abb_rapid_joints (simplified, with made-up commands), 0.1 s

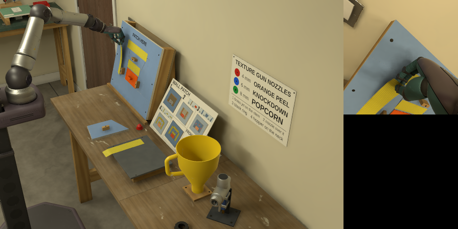R joints -46 51 -20 64 -48 37 79, 715 318 328, 33 -11 -94, 93 -16 34, 0, tips 15 41 124, 23 52 125, 7 51 125, -10 43 56, -22 42 51. Torso joints 838. Base. Camera -215 -1934 1334, 42 74 -53, 87 -49 1
MoveAbsJ [-45.9,50.5,-19.5,63.7,-47.6,36.8,79.1], v10, fine, tool0;
g_MoveTo 0.0;
Set_thumb [14.6,40.8,123.7];
Set_index [23.5,52.2,124.7];
Set_middle [6.7,51.0,125.1];
Set_ring [-10.0,43.2,55.8];
Set_little [-21.9,42.1,50.7];
Set_torso [838.2];
Set_base [0.0,0.0,0.0];

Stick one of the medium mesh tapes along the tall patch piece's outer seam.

MoveAbsJ [-45.8,50.4,-19.6,64.0,-47.7,36.6,79.1], v20, fine, tool0;
Set_thumb [13.7,52.9,119.0];
Set_index [22.4,46.6,122.7];
Set_middle [5.2,44.1,121.2];
Set_ring [-10.1,43.4,55.7];
Set_little [-21.5,42.1,50.6];
